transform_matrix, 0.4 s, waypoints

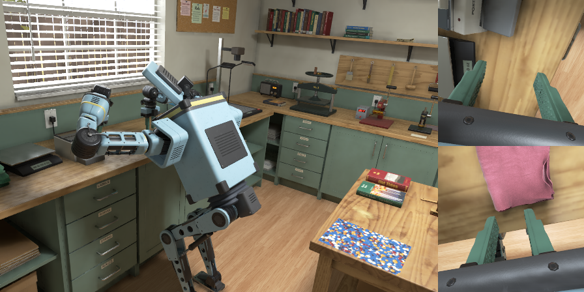R 466 -64 132, 0 0 -100, 0 -100 0, 34. L 435 353 208, 37 0 -93, -93 1 -37, 61. Base. Camera -915 1332 735, 51 -79 -34, -83 -56 7
right matrix: 1.000 -0.002 0.002 0.466 -0.002 -1.000 0.004 -0.064 0.002 -0.004 -1.000 0.132; gripper: 0.034
left matrix: -0.009 -0.929 0.370 0.435 -1.000 0.010 0.001 0.353 -0.005 -0.370 -0.929 0.208; gripper: 0.061
base: 0.000 0.000 0.000

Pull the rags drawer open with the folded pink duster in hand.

right matrix: 0.999 -0.004 0.039 0.500 -0.004 -1.000 0.000 -0.035 0.039 0.000 -0.999 0.049
left matrix: -0.009 -0.929 0.370 0.435 -1.000 0.010 0.001 0.353 -0.004 -0.370 -0.929 0.208
